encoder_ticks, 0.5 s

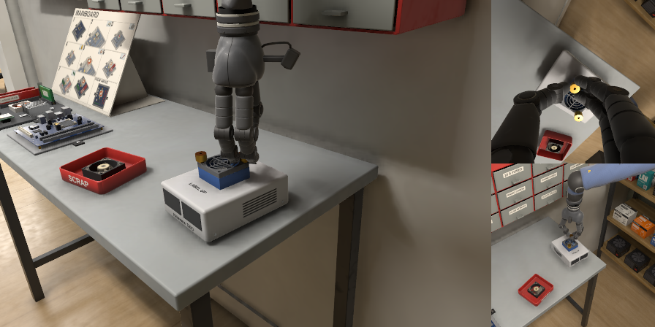R joints -29 127 10 107 -57 23 -58, 659 -598 874, 1 0 -100, -99 -10 -1, 6, tips 0 -16 177, 15 11 178, -15 13 179. Torso joints 538. Base. Camera 96 -845 1140, 83 36 -43, 38 -92 -5
1721,3494,2159,3270,1405,2308,1383,6,0,-16,177,15,11,178,-15,13,179,538,0,0,2048

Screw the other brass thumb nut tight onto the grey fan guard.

1707,3456,2210,3264,1349,2288,1990,0,0,-10,174,15,6,176,-15,11,178,537,0,0,2048
